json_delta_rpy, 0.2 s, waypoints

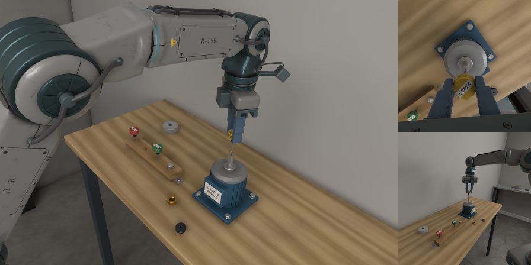R 287 -499 1074, 2 -2 -100, -100 -7 -1, 28. Base. Camera -243 -315 1437, 82 -16 -55, -15 -99 5

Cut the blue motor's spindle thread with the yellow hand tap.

{"arm": {"position": {"x": -0.5, "y": 0.7, "z": -0.1}, "rotation": {"roll": -0.2, "pitch": 0.5, "yaw": 17.5}, "grip": 0.00}}
